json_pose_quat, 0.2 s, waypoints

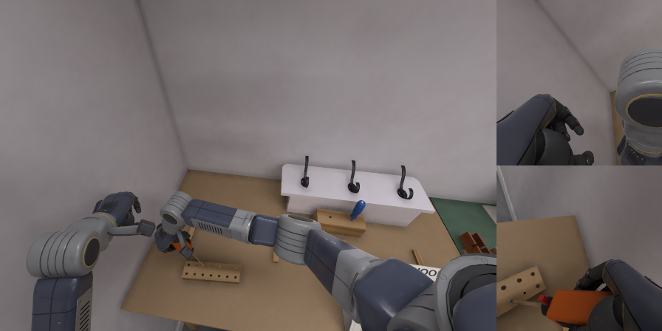R 468 147 1016, 27 -28 -92, -15 93 -33, 35, tips 6 19 124, 22 69 124, 5 71 124, -13 65 121, -27 67 109. L 460 214 1216, 26 0 -97, -97 -1 -26, 13, tips 15 -27 124, 15 -67 126, 6 -43 74, -10 -41 66, -22 -39 60. Base. Camera 114 -14 1708, 69 -14 -71, -20 -98 0
{"right": {"position": [0.468, 0.147, 1.016], "rotation": [0.124, -0.099, 0.975, -0.154], "gripper": 0.035, "thumb": [0.006, 0.019, 0.124], "index": [0.022, 0.069, 0.124], "middle": [0.005, 0.071, 0.124], "ring": [-0.013, 0.065, 0.121], "little": [-0.027, 0.067, 0.109]}, "left": {"position": [0.460, 0.214, 1.216], "rotation": [0.092, -0.703, 0.699, -0.094], "gripper": 0.013, "thumb": [0.015, -0.027, 0.124], "index": [0.015, -0.067, 0.126], "middle": [0.006, -0.043, 0.074], "ring": [-0.010, -0.041, 0.066], "little": [-0.022, -0.039, 0.060]}, "base": [0.000, 0.000, 0.000]}

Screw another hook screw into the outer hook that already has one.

{"right": {"position": [0.468, 0.146, 1.016], "rotation": [0.124, -0.099, 0.975, -0.155], "gripper": 0.021, "thumb": [0.015, 0.059, 0.111], "index": [0.021, 0.047, 0.117], "middle": [0.005, 0.057, 0.118], "ring": [-0.012, 0.062, 0.120]}, "left": {"gripper": 0.014, "thumb": [0.015, -0.026, 0.124], "index": [0.015, -0.066, 0.125], "middle": [0.006, -0.044, 0.074], "little": [-0.021, -0.039, 0.060]}}
